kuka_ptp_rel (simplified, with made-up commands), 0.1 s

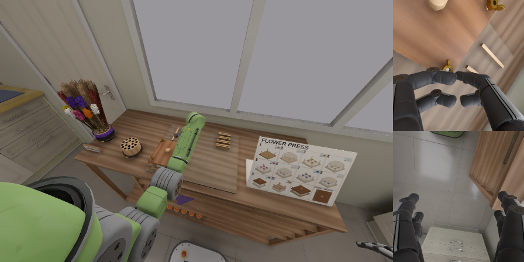R joints 67 -26 95 47 115 154 36, 237 -552 153, 0 0 -100, 98 22 0, 126, tips 18 -74 147, 18 74 147, -18 74 147, -18 -74 147. L joints -5 15 47 46 18 -120 -101, 640 242 107, 20 37 -91, 75 54 38, 0, tips 0 0 147, 18 -11 108, -18 -11 108, -18 11 109. Torso joints 761. Base. Camera 113 20 752, 69 18 -70, 25 -97 0

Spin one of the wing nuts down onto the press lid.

L: PTP_REL {A1 -0.59, A2 -0.83, A3 0.58, A4 0.38, A5 0.19, A6 -0.53, A7 0.77}
